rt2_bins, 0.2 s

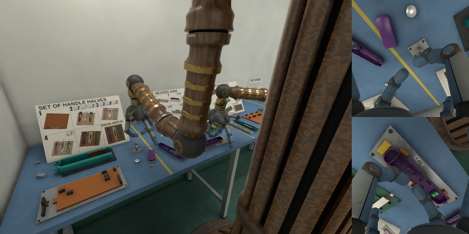R 417 -96 857, 7 1 -100, -15 99 0, 13, tips 0 -16 163, 128 0 170, 0 17 164, -128 0 170. L 508 340 909, 0 -1 -100, -34 94 0, 18, tips 0 19 163, 146 0 157, 0 -19 163, -142 0 161. Base. Camera -261 475 1339, 84 -38 -39, -41 -91 2

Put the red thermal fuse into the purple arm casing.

0 128 128 124 128 128 128 255 128 128 128 128 128 128 128 128 128 128 128 128 128 128 128 128 128 128 231 128 128 128 128 128 128 128 128 128 128 128 128 128 128 128
